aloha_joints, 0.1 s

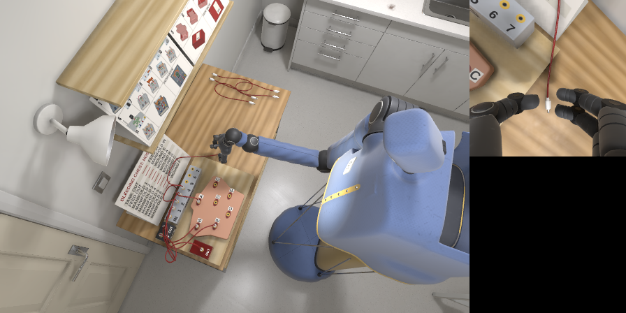R joints 6 4 -15 111 8 -97 62, 719 -137 905, 33 1 -94, 55 -82 18, 26, tips 0 -25 159, 15 23 160, -15 23 160. Torso joints 915. Base. Camera 389 439 2438, 14 -35 -93, -93 -37 0
[0.103, 0.071, -0.260, 1.937, 0.137, -1.691, 1.088, 0.17, 0.000, -0.025, 0.159, 0.015, 0.023, 0.160, -0.015, 0.023, 0.160, 0.915, 0.000, 0.000, 0.000]

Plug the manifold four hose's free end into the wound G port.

[0.158, 0.023, -0.184, 1.811, 0.105, -1.808, 0.982, 0.17, 0.000, -0.025, 0.159, 0.015, 0.024, 0.160, -0.015, 0.024, 0.160, 0.915, 0.000, 0.000, 0.000]
